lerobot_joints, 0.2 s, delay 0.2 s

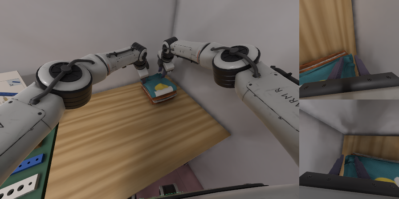R joints 96 5 -122 27 -71 54 98, 773 -172 859, 49 -1 -87, -84 -27 -47, 44. L joints 94 -15 -117 23 101 -57 -33, 727 -30 856, 50 -6 -86, 84 27 47, 44. Torso joints 274. Base. Head -7 46. Camera 149 -10 1245, 69 -8 -72, -12 -99 0
{"right_j1.pos": 95.8, "right_j2.pos": 4.8, "right_j3.pos": -121.9, "right_j4.pos": 27.5, "right_j5.pos": -70.6, "right_j6.pos": 54.0, "right_j7.pos": 97.6, "right_grip.pos": 34, "left_j1.pos": 93.7, "left_j2.pos": -14.8, "left_j3.pos": -117.2, "left_j4.pos": 23.4, "left_j5.pos": 100.6, "left_j6.pos": -56.7, "left_j7.pos": -33.5, "left_grip.pos": 35, "t1.pos": 274.4, "forward.pos": 0.0, "left.pos": 0.0, "turn_left.pos": 0.0, "pan.pos": -6.9, "tilt.pos": 45.8}

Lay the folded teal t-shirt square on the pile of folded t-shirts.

{"right_j1.pos": 98.8, "right_j2.pos": 6.0, "right_j3.pos": -121.9, "right_j4.pos": 30.5, "right_j5.pos": -70.7, "right_j6.pos": 56.0, "right_j7.pos": 98.6, "right_grip.pos": 34, "left_j1.pos": 97.0, "left_j2.pos": -13.0, "left_j3.pos": -115.7, "left_j4.pos": 27.2, "left_j5.pos": 100.4, "left_j6.pos": -58.8, "left_j7.pos": -32.2, "left_grip.pos": 35, "t1.pos": 274.4, "forward.pos": -0.1, "left.pos": 0.0, "turn_left.pos": 0.0, "pan.pos": -6.9, "tilt.pos": 45.8}
